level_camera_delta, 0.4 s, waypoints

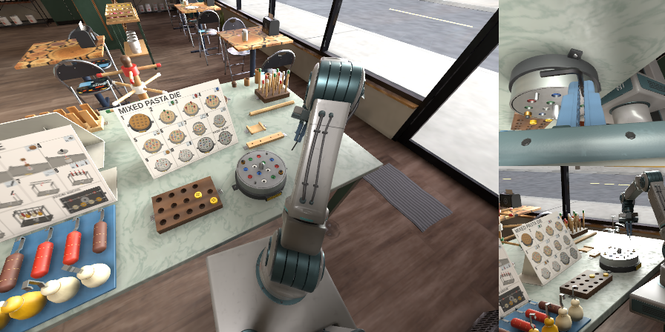R 203 503 559, -29 82 -49, 83 -4 -56, 5. Camera 627, 0 77 64, 100 0 0

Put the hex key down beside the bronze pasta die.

R512515511483472513496
